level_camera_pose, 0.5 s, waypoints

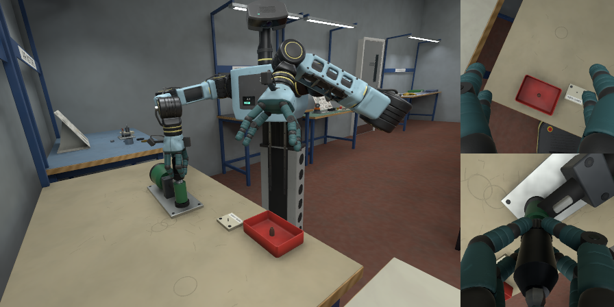R -195 265 726, 0 100 0, 7 0 100, 9, tips 19 -13 130, 19 12 130, -19 13 130, -19 -14 130. L 79 118 505, -31 83 -46, -82 0 57, 112, tips 19 66 131, 19 -66 131, -19 -66 131, -19 66 131. Base. Camera 399, -2 27 96, 100 6 0
R451566431500600500507500600009t500500500i500500500m500500500r500500500 L520530376469583454418500557112t500500500i500500500m500500500r500500500 B500500500

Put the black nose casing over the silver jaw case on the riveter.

R451568431500600500507500600000t499510496i500485492m500484492r500517492
